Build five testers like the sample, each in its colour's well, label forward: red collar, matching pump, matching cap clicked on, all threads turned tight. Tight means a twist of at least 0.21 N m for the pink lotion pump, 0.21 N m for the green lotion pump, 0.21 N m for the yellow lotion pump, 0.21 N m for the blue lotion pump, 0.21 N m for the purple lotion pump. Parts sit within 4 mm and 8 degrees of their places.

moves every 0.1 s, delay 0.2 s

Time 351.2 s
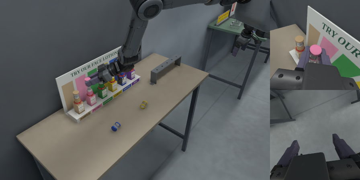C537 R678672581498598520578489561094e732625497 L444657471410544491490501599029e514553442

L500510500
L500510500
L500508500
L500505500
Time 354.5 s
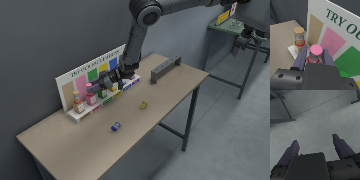C537 R678672581498598520578489561094e732625497 L444665471410543491490500600042e513559445

hold
L504495501
L510490500499500499505
L519490492494504495500
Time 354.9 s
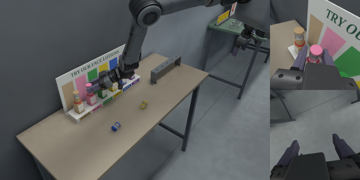C537 R678672581498598520578489561094e732625497 L445665471410543491490500600042e513558444

L525493484487509490500
L523501479481514484500
L519508478477519480500
L516512478476523479500
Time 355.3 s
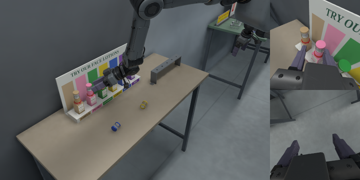C537 R678672581498598520578489561094e732625497 L454662465417555493504518598047e515548439

L516513478478526478500
L515514478480528479500
L514513478482529480500
L515513479484531480500
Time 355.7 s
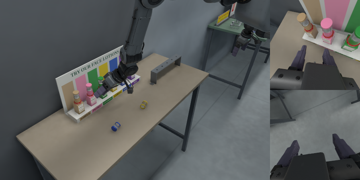C537 R678672581498598520578489561094e732625497 L461667456436577500549541577047e516539437

L515513479486533481500
L516513479489534482500
L516512479492535482500
L516512479494536483500
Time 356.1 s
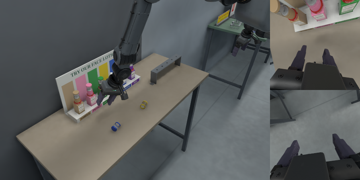C537 R678672581498598520578489561094e732625497 L467673446463593506588533533047e517536437

L516512479497536483500
L516512479500536484500
L516511479502535486500
L515513480503528489500
